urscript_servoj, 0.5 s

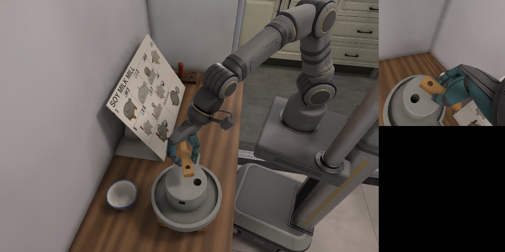R joints -23 17 39 93 -13 37 34, 320 446 233, -24 21 -95, 79 60 -7, 21, tips 12 22 104, 20 56 105, 5 55 105. Torso joints 506. Base. Camera 156 753 761, 29 -59 -75, -90 -43 -1
servoj([-0.4037, 0.2975, 0.6751, 1.6246, -0.2331, 0.6405, 0.5996])
rq_move(189)
set_thumb([0.012, 0.022, 0.104])
set_index([0.020, 0.056, 0.105])
set_middle([0.005, 0.055, 0.105])
set_torso([0.506])
set_base([0.000, 0.000, 0.0000])

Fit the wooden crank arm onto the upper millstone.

servoj([-1.0153, 0.7056, 0.4189, 1.0254, -0.6857, 0.9245, 1.2519])
rq_move(235)
set_thumb([0.014, 0.039, 0.099])
set_index([0.019, 0.046, 0.102])
set_middle([0.005, 0.047, 0.102])
